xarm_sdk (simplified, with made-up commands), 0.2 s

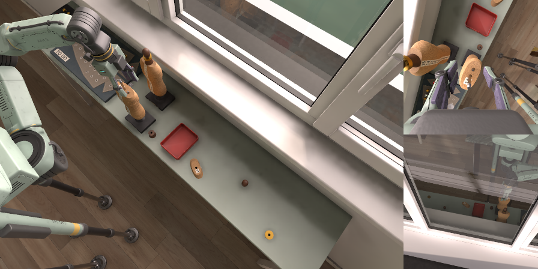R 588 17 290, 8 -13 -99, -89 -47 -1, 56. Base. Camera 435 -530 1006, 26 30 -92, 72 -70 -2
arm.set_servo_cartesian([587.6, 16.8, 290.0, -179.2, -8.9, -62.4])
arm.set_gripper_position(393)
base.move(0.0, 0.0, 0.0)

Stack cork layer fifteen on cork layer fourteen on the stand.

arm.set_servo_cartesian([593.3, -28.1, 277.0, -178.5, -11.3, -49.0])
arm.set_gripper_position(358)
base.move(0.1, -0.1, 0.0)
